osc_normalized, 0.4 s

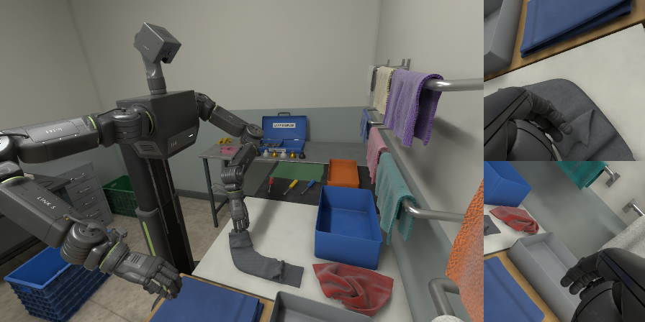R 358 -463 1002, 25 7 -97, 93 25 26, 60, tips 12 3 104, 17 76 105, 3 76 105, -11 77 102, -24 77 91. L 360 -79 885, -14 22 -96, -52 81 26, 35, tips 13 -16 104, 17 -63 106, 3 -64 105, -11 -63 102, -23 -65 92. Base. Camera 701 -718 1447, -38 84 -38, 92 38 -9

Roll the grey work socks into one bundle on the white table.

[0.000, 0.000, 0.000, 0.000, 0.000, 0.000, -0.49, 0.000, 0.000, 0.000, 0.000, 0.000, 0.000, 0.000, 0.000, 0.000, 0.000, 0.000, 0.000, 0.000, 0.000, 0.000, -0.079, 0.113, 0.001, -0.247, -0.146, -0.006, 0.13, 0.000, 0.000, 0.000, 0.000, 0.000, 0.000, 0.000, 0.000, 0.000, 0.000, 0.000, 0.000, 0.000, 0.000, 0.000, 0.000, 0.000, 0.000]
